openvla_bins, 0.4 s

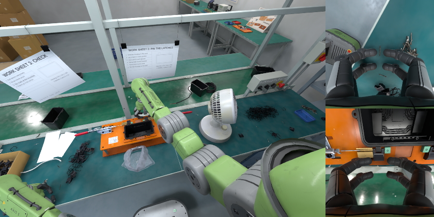R -115 47 855, 0 65 76, -97 18 -16, 30, tips 18 -23 131, 18 23 130, -18 23 131, -18 -23 131. L -578 456 652, 0 66 75, -72 -52 46, 12, tips 18 14 130, 18 -14 130, -18 -14 130, -18 14 130. Base. Head -14 49. Camera 1539, 0 -66 -75

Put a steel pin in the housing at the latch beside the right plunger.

128 128 128 128 128 128 61 128 128 128 128 128 128 128 128 128 128 128 128 128 128 128 128 128 128 8 128 124 128 128 131 128 128 132 128 128 125 128 128 128 128 128 128
